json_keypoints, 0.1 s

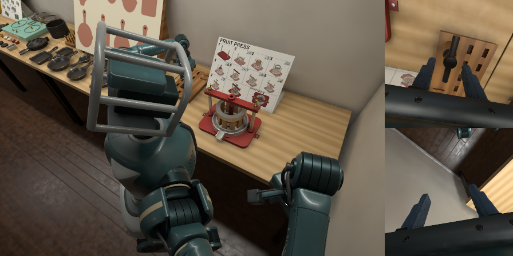R 288 -299 357, 1 1 -100, 0 100 1, 69. L 265 550 149, -1 1 -100, -63 78 1, 47. Base. Camera 78 -414 896, 12 63 -77, 96 -28 -8
{"right": {"points": [286.9, -300.3, 476.5, 287.9, -343.4, 356.1, 287.5, -254.8, 357.0]}, "left": {"points": [265.6, 548.7, 269.5, 243.8, 575.8, 149.9, 285.8, 524.0, 149.1]}, "base": [0.0, 0.0, 0.000]}

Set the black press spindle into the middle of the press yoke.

{"right": {"points": [286.9, -300.2, 476.5, 287.9, -343.3, 356.1, 287.5, -254.7, 357.0]}, "left": {"points": [265.6, 549.6, 248.9, 243.7, 576.7, 129.3, 285.7, 525.0, 128.5]}, "base": [0.1, 0.0, 0.000]}
